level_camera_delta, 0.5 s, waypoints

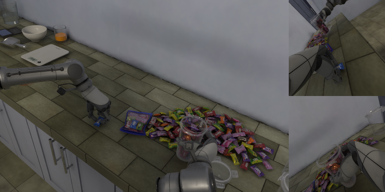R 191 582 571, -36 37 85, 92 0 39, 68, tips 12 9 134, 25 93 135, 7 94 135, -11 93 131. L -139 677 722, 0 100 0, -93 0 37, 7, tips 17 -34 122, 18 -67 123, 7 -47 73, -11 -44 64. Camera 697, 4 60 80, 100 -6 0

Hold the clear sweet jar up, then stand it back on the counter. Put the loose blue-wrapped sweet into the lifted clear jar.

R500441500500500500485t501516499i499493500m500494499r500497500 L545405478500495500493t500491497i502509497m500499496r500499497
